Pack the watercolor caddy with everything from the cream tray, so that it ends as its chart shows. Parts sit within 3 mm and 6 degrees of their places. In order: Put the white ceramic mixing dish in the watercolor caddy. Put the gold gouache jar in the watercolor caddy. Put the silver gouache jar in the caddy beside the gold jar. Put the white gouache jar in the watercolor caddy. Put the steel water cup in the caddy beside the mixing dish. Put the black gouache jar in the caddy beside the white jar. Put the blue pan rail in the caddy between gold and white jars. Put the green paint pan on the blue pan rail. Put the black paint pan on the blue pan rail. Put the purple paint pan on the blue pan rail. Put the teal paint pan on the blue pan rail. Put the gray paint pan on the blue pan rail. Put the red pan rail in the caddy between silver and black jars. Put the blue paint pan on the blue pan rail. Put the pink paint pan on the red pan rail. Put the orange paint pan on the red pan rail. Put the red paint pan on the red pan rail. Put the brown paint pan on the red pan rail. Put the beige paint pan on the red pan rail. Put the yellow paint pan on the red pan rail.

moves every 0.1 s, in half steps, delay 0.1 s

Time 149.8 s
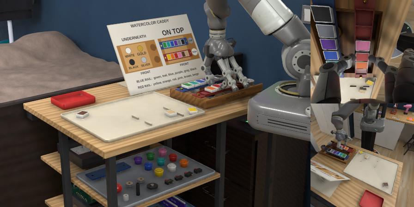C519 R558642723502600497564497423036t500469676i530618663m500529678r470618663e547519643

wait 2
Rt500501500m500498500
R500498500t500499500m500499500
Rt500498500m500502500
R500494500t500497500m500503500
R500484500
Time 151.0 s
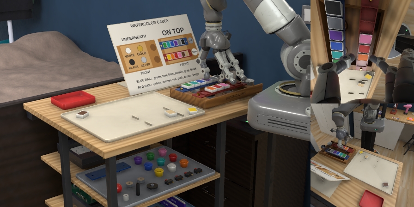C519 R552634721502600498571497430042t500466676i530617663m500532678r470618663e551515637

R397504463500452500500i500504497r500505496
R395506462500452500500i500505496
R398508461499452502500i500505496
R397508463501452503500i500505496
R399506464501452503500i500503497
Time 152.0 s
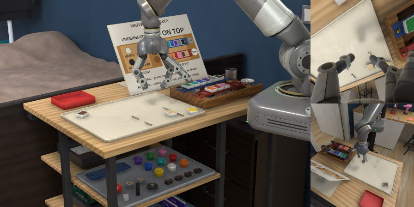C519 R492636700502600501598498520043t500466676i530624657m500532678r470624657e541523628

R399506464498450503500
R399506464499452502500
R397506463499452502500
R397508463499452502500
R399506464500452504500
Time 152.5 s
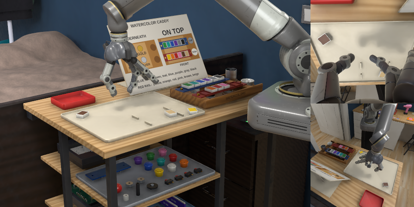C519 R463637690502600501577498563043t500466676i530624657m500532678r470624657e531534631

R400506465500452504500
R404510467499456502500
R413516472499460502500
R442520481498472503500
R471520491498486503500
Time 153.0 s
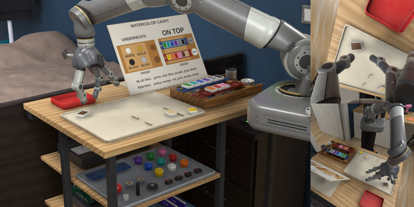C519 R437641681501600500544499590043t500466676i530624657m500532678r470624657e521550636

R489512499
hold
hold
hold
hold
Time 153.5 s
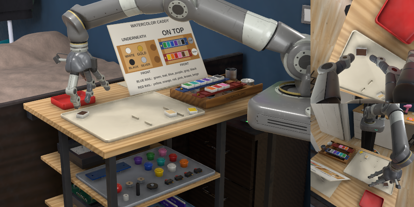C519 R435643680500600500541500591043t500466676i530624657m500532678r470624657e521552636

R500502500t500504500m500495500
R500504500t500505500m500494500
R500508500
R502510501t500505500m500494500
R502512501t500505500
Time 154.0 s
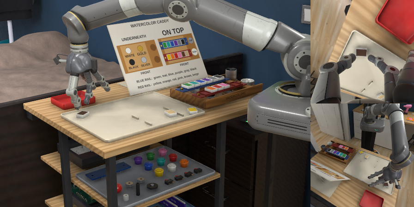C519 R435644680500600500541500591032t500470676i530624657m500526678r470624657e521553636

R500514500t500505500
R500516500t500503499i500498502m500495498r500498502
R500516500t500502500i500500499m500499500r500500499
R500512500i500500499
R500510500i500501499
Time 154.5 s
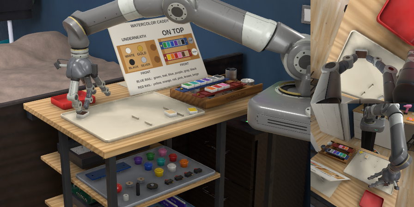C519 R435648680500600500541500591023t500475675i530623658m500521678r470623659e520554636

R500508500r500505496
R500506500r500505496
hold
hold
hold
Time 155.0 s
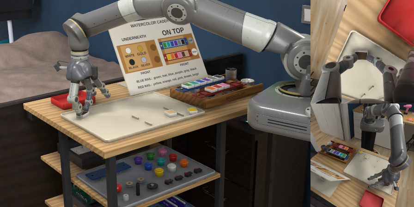C519 R435650680500600500541501591024t500475676i530625657m500522678r470625657e520555637

Rt500505500m500494500
hold
Rm500494500
Rt500505500m500494499
Rt500499500m500493499
Rt500501499m500498499
Rt500503499i500497503m500495498r500498502
Ri500494505r500496504
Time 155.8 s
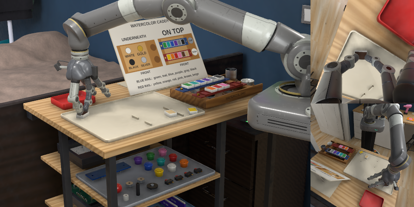C519 R435650680500600500541500591016t500478676i530625657m500517679r470625657e520554636

R501496498i500494505m500495498r500495504
R504484500r500495504
R518470508500496500500i500495504
R544462520500490500500i500495504r500495504
R570466530500484500500
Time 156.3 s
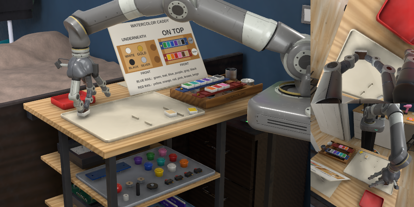C519 R438645681500600500539500592016t500478676i530617663m500517678r470619662e523548636

R590474536501478498500
R599482539501476498500
R600484542500476500500
R602484543500476500500
R601486540499476497500
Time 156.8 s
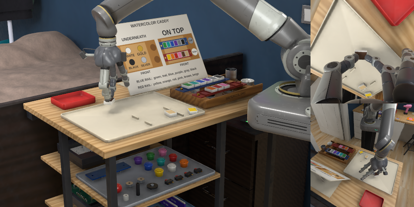C519 R461640691499600500521500598016t500478676i530614666m500517678r470615665e535531637

R600486542499476497500
R600486542501476498500
R601484540501476498500
R601484540499476497500
R600486542499478497500
